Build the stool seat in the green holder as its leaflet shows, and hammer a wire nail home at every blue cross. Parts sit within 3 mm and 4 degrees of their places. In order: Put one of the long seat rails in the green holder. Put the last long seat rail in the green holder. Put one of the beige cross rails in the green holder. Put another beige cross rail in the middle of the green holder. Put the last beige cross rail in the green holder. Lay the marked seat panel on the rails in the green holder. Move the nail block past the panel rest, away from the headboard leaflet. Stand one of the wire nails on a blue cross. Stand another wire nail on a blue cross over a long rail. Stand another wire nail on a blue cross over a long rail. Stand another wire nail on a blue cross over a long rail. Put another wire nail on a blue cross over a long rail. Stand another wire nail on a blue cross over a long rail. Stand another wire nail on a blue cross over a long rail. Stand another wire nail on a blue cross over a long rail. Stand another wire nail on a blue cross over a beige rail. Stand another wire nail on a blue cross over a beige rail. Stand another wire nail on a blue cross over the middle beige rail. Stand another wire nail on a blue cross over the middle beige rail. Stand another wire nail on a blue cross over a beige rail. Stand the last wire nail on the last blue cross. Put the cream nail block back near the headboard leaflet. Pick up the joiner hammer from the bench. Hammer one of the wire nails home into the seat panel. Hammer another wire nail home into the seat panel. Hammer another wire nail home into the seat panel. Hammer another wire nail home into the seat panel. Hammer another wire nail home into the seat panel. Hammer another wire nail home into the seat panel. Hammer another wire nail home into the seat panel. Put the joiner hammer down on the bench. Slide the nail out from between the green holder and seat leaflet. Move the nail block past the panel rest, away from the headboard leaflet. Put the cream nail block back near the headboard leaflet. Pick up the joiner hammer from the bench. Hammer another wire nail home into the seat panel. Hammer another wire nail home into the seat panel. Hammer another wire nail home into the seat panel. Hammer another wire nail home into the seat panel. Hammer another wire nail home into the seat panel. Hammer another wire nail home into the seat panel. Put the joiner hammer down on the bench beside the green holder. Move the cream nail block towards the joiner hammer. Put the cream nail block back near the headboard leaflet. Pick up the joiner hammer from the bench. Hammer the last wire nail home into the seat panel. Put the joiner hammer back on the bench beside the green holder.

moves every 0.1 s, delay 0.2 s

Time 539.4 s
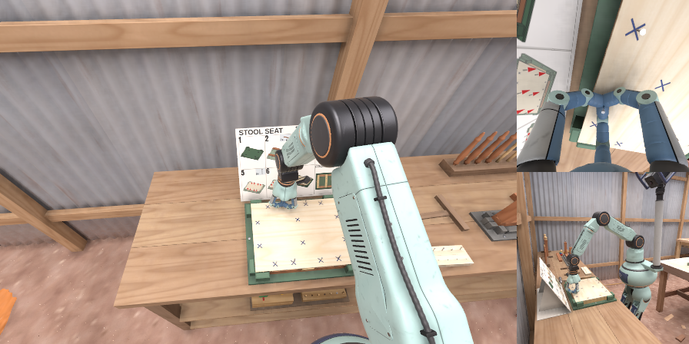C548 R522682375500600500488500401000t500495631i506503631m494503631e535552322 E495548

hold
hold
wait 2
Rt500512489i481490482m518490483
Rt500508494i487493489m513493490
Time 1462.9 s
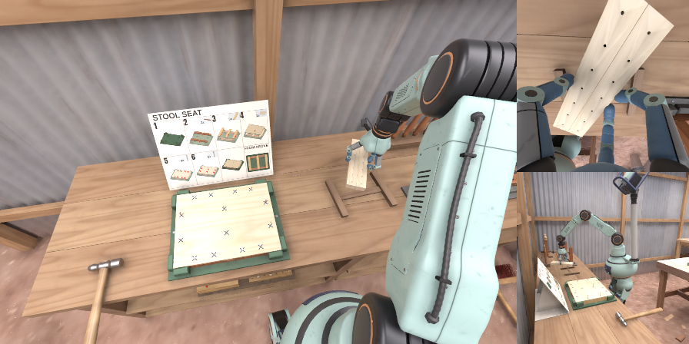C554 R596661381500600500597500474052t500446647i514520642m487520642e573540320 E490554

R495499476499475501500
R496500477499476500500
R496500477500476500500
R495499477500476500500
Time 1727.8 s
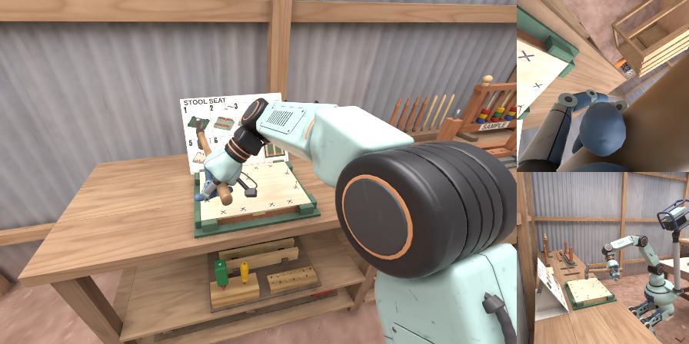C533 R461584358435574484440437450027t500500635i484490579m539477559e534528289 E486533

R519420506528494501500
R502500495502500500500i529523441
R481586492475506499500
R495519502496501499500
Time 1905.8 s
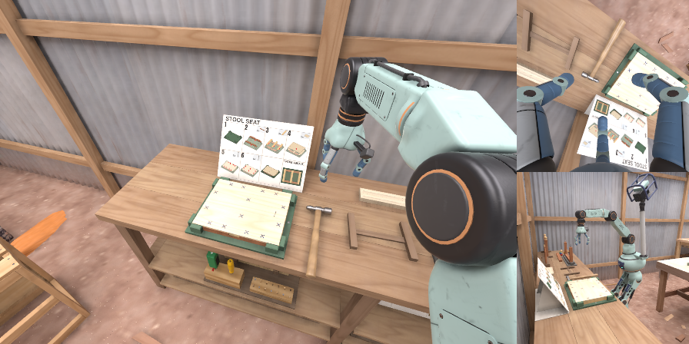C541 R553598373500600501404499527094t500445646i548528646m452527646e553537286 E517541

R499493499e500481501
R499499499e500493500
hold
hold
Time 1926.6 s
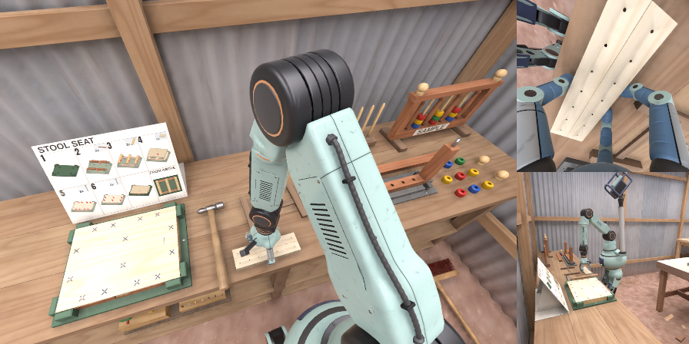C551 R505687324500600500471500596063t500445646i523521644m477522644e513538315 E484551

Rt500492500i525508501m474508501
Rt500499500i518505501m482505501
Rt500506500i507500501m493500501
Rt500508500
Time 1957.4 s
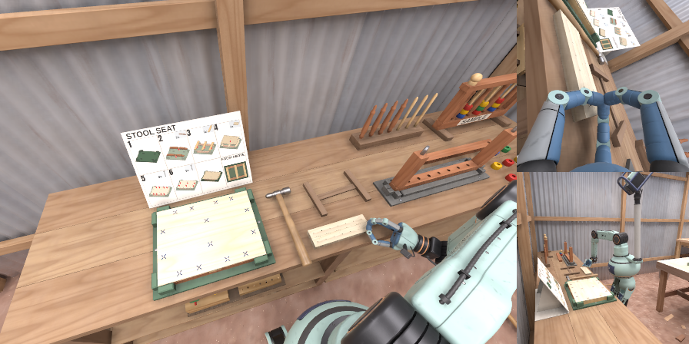C551 R595679342412505547537447576000t500494632i507505633m494504633e627593305 E484551

hold
hold
hold
hold
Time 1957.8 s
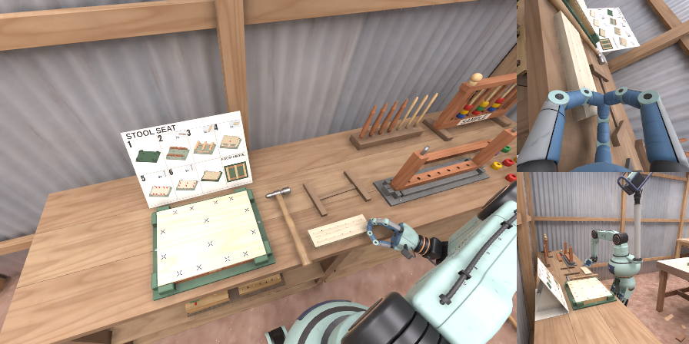C551 R596679342412505547537447576000t500494633i507505633m494504633e627593304 E484551

hold
R500501500
hold
R500501500
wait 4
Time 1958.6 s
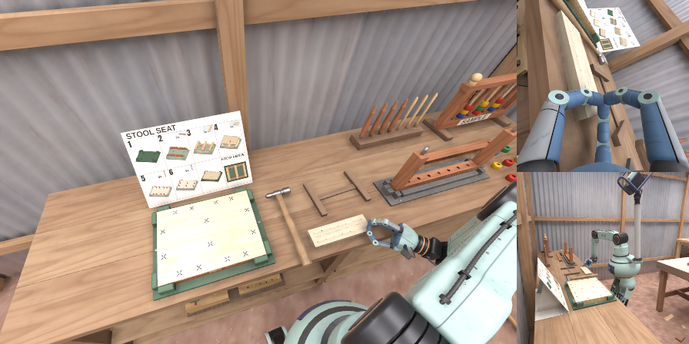C551 R596679342412505547537447576000t500494633i507505633m494504633e627593305 E484551

hold
R500501500
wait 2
Ri494498496m503497497
Rt500501499
Ri493498495m504497496
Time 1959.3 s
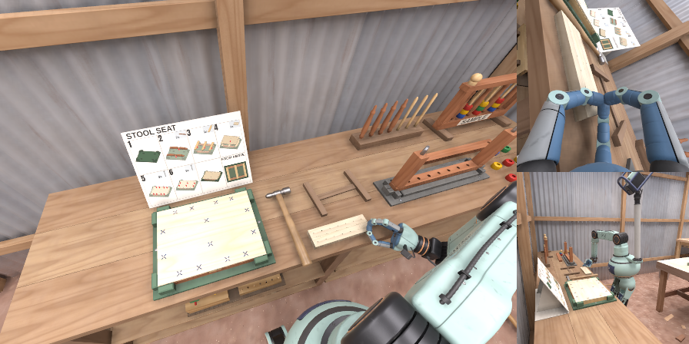C551 R596680342412505547537447576000t500494633i507505633m494505633e627593305 E484551

hold
hold
R500499500
hold
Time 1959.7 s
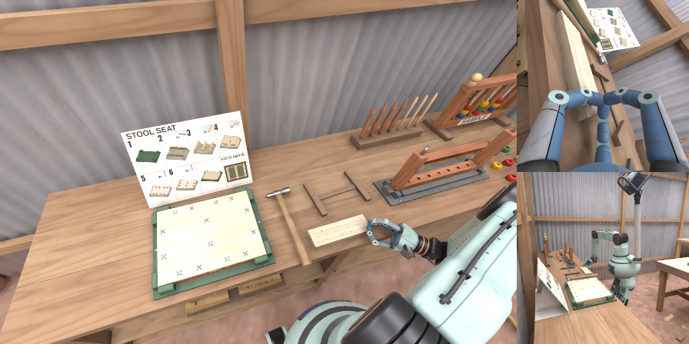C551 R596680342412505547537447576000t500494632i507505633m494504633e627593305 E484551

R501499500i494498496m503497497
Rt500501500i495498497m503498498
R501500500
hold
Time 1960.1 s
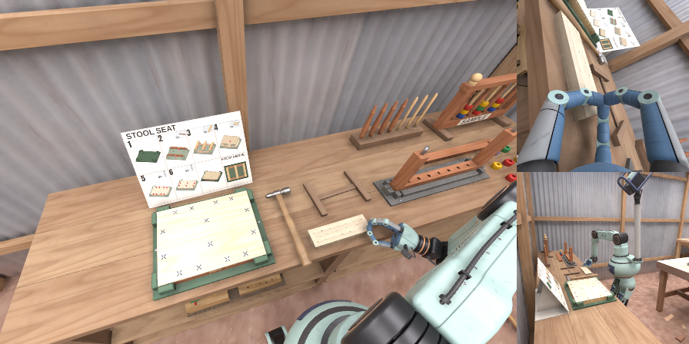C551 R596679342412505547537447576000t500493632i507505633m494504633e627593304 E484551

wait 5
R500501500
hold
hold
hold
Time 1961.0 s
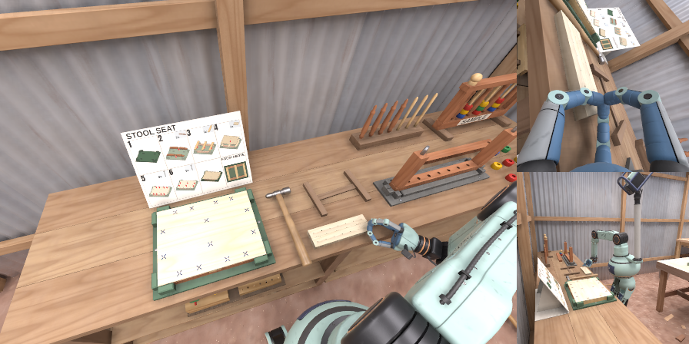C551 R596679342412505547537447576000t500493632i507505633m494504633e627593304 E484551

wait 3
R500501499
hold
R500501500
Ri494498496m503497497
Rt500501499
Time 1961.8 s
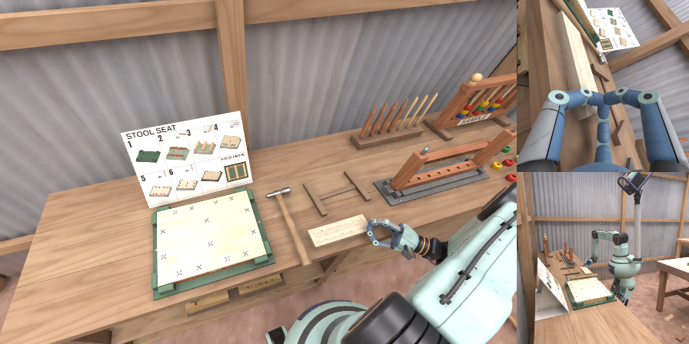C551 R596680342412505547537447576000t500494632i507505633m494504633e627593304 E484551

Ri493497495m504497496
hold
hold
R500500500
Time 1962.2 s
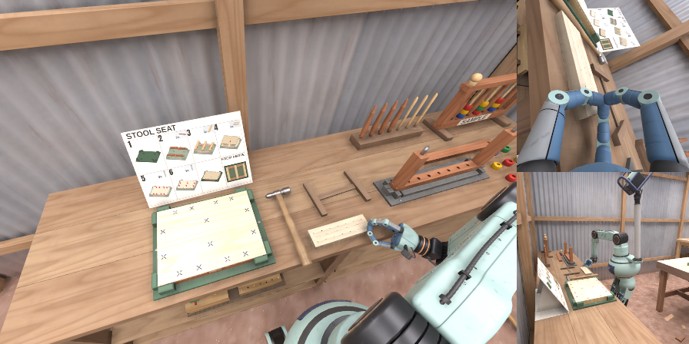C551 R596680342412505547537447576000t500494632i507505633m494504633e627593304 E484551

R500499500
R500498501i494498496m503497497
Rt500501500m503498498
R500500501
hold
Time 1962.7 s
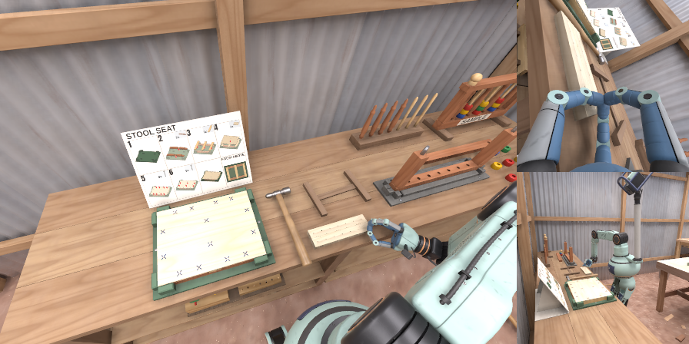C551 R596679342412505547537447576000t500493632i507505633m494504633e627593304 E484551

hold
hold
R500501500
hold
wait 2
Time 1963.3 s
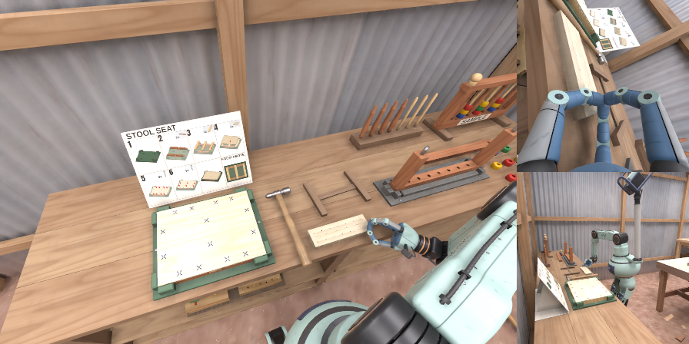C551 R596679342412505547537447576000t500493632i507505633m494504633e627593305 E484551

hold
R500501500
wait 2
Rm503497497
Ri495498496
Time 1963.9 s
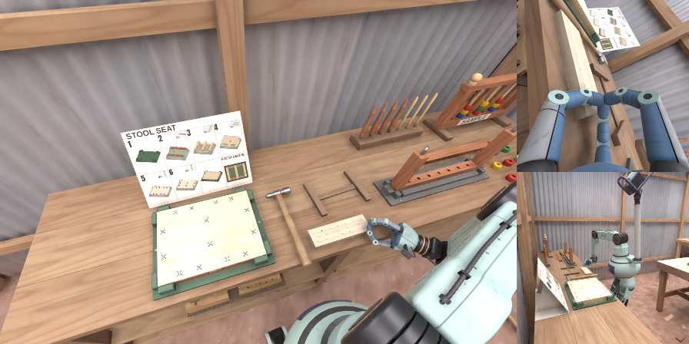C551 R596680342412505547537447576000t500493632i507505633m494504633e627593305 E484551

Ri494498496
hold
Rt500502499m504497497
Ri493497495
hold
R501499500
hold
R500499499t500501499i494498496m503497497
R500499498i495498496
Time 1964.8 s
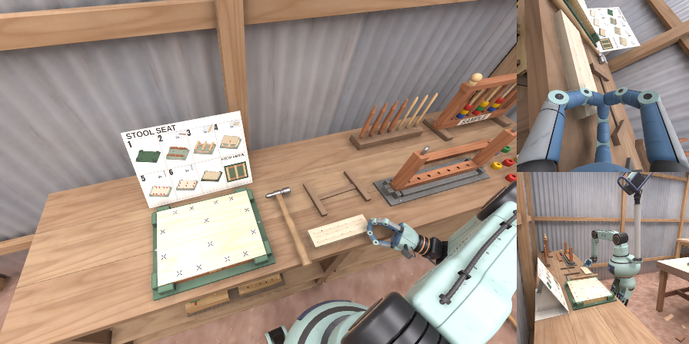C551 R596679342412505547537447576000t500493632i507505633m494504633e627593305 E484551

Rt500501500m503498498
hold
R500501500
hold
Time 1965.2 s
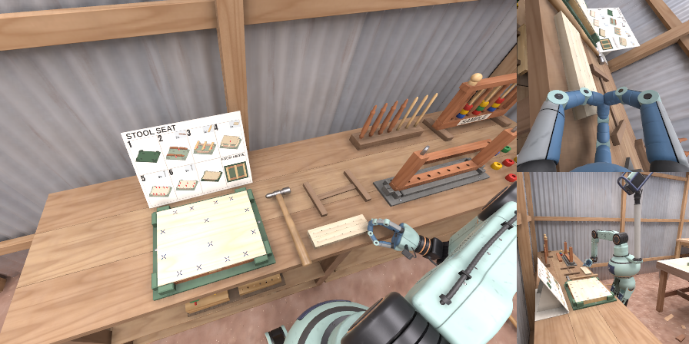C551 R596679342412505547537447576000t500493632i507505633m494504633e627593304 E484551

hold
hold
hold
R499501500
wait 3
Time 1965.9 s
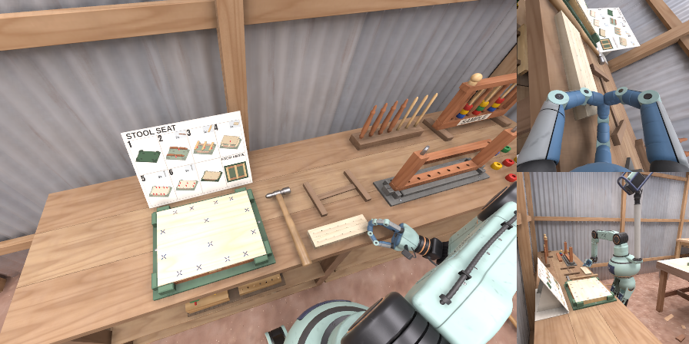C551 R596679342412505547537447576000t500493632i507505633m494504633e627593304 E484551

hold
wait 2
R499501500
hold
hold
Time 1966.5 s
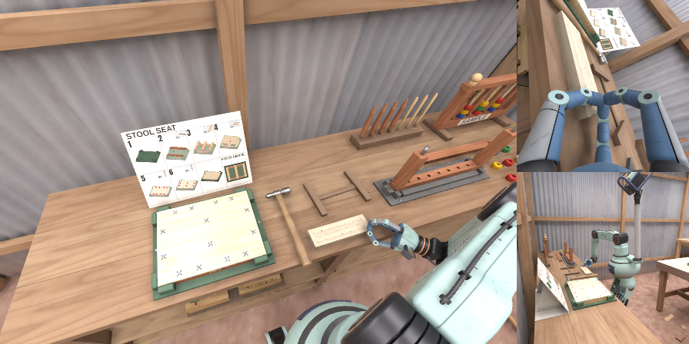C551 R596680342412505547537447576000t500493632i507505633m494504633e627593304 E484551

Rt500501499i494498496m503497497
hold
Rt500502499i493497495m504497497
hold
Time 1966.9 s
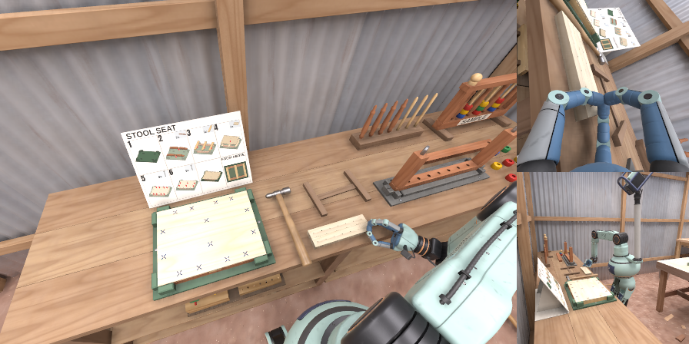C551 R596680342412505547537447576000t500494632i507505633m494504633e627593304 E484551

hold
R501499500
R501498500
R500498500
hold
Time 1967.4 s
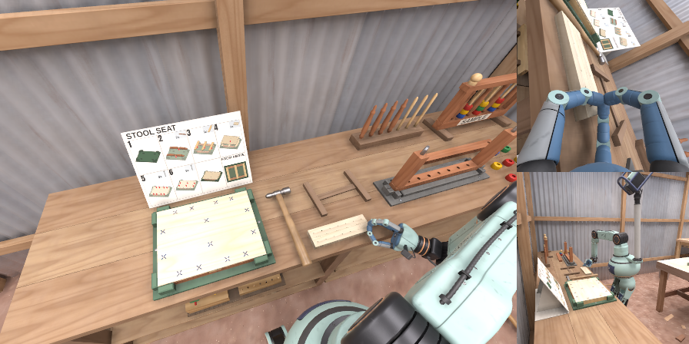C551 R596679342412505547537447576000t500494632i507505633m494504633e627593304 E484551

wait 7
R499500501
R499500502
hold
R500501501
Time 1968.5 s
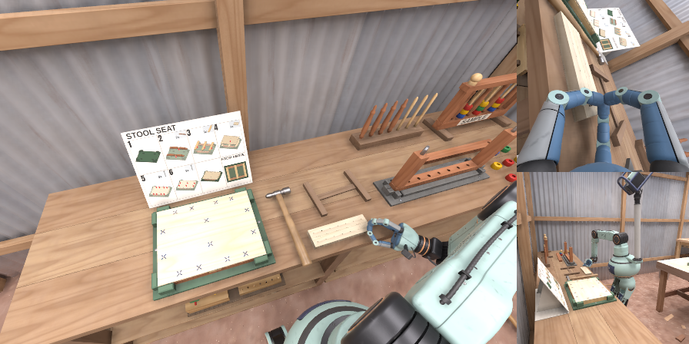C551 R596679342412505547537447576000t500494632i507505633m494504633e627593305 E484551

hold
hold
hold
hold
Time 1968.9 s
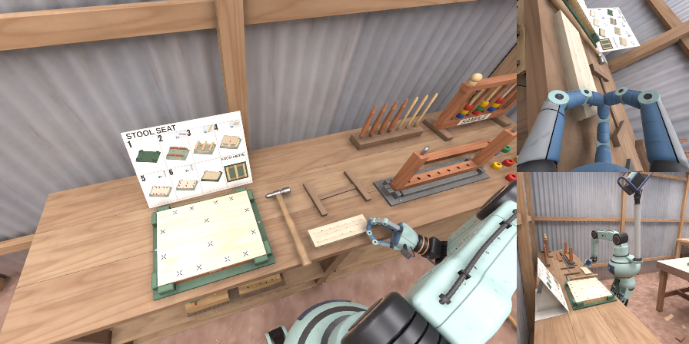C551 R595679342412505547537447576000t500494632i507505633m494504633e627593305 E484551

hold
R500501500
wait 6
R500501500
Ri493496495m504498497
hold
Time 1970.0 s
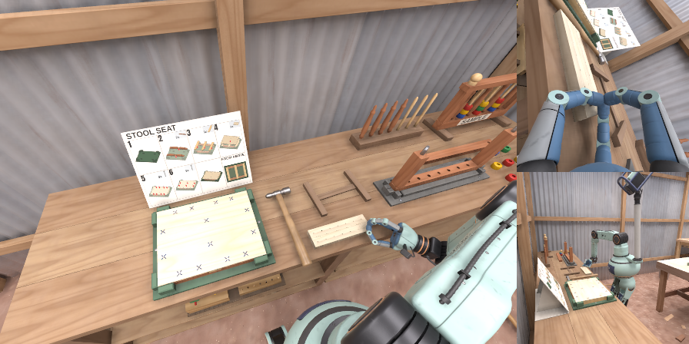C551 R595680342412505547537447576000t500494632i507505633m494504633e627593305 E484551

hold
hold
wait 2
R500499500
R500498500
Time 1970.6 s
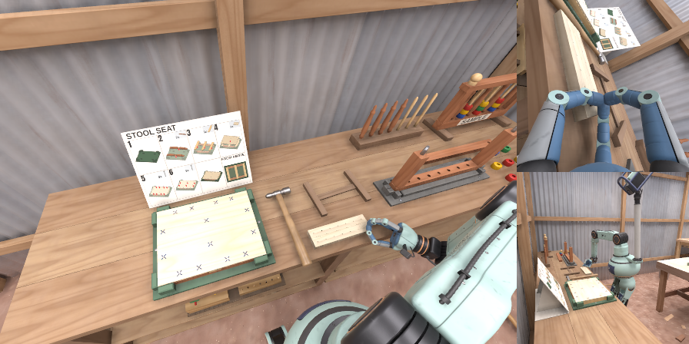C551 R595680342412505547537447576000t500494632i507505633m494505633e627593305 E484551

R500496500t500501499i494496495m503499498
R500496500i495497496
R500497500
Rt500501500
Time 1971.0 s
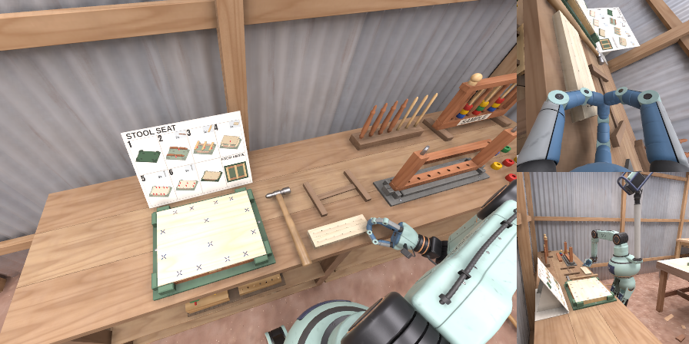C551 R595678342412505547537447576000t500493632i507505633m494504633e627592305 E484551

hold
hold
R499501501
R498502501
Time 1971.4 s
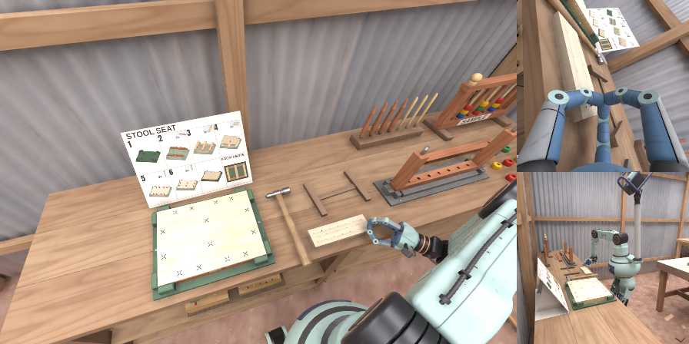C551 R595678342412505547537447576000t500493632i507505633m494504633e627592305 E484551

R499503500
R500503500
hold
R500501500
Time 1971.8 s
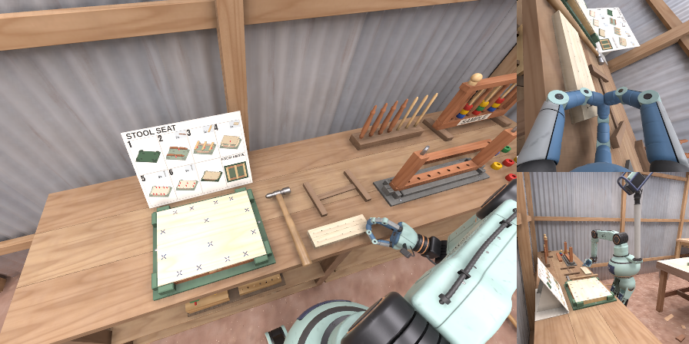C551 R595679343412505547537447576000t500493632i507505633m494504633e627592305 E484551

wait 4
R500501500
hold
hold
hold
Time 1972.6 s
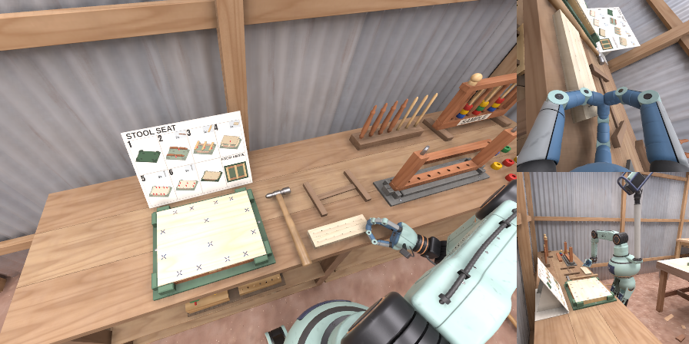C551 R595679343412505547537447576000t500493632i507505633m494504633e627593305 E484551

hold
hold
R500501500
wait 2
Rt500501499i494496495
hold
